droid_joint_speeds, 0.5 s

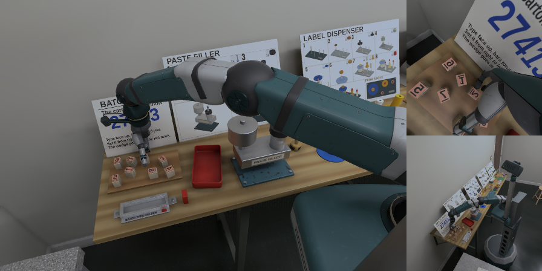R joints -61 71 40 68 42, 354 595 29, -57 -20 -80, 76 26 -60, 52, tips 16 -12 123, 23 70 100, 6 40 64. Torso joints 684. Camera -148 335 576, 75 10 -66, 6 -100 -7

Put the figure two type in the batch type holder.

[0.00, 0.00, 0.00, 0.00, 0.00, 0.95, 0.000, 0.106, 0.004, 0.000, 0.000, 0.000, 0.000, 0.000, 0.000, 0.000]
